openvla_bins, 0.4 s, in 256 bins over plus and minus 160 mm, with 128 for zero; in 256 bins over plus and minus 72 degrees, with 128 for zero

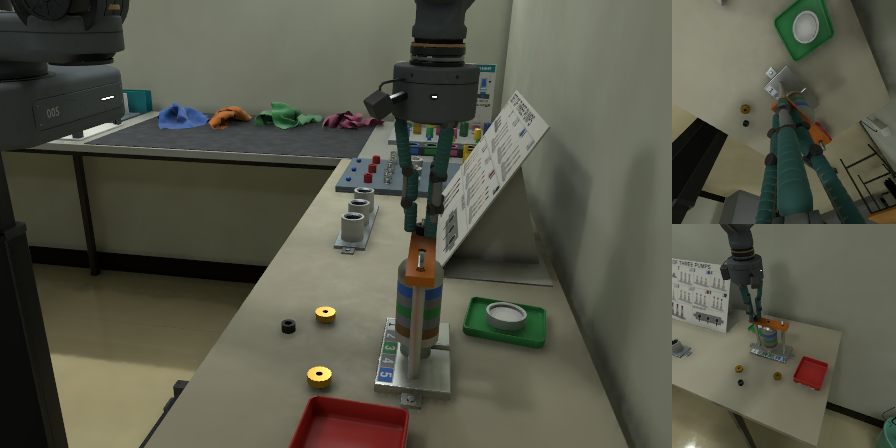R 114 -2 735, -2 93 36, 98 8 -16, 19. Base. Camera 429, 1 -93 -36

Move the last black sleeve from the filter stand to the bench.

128 125 127 128 127 128 25 128 128 128
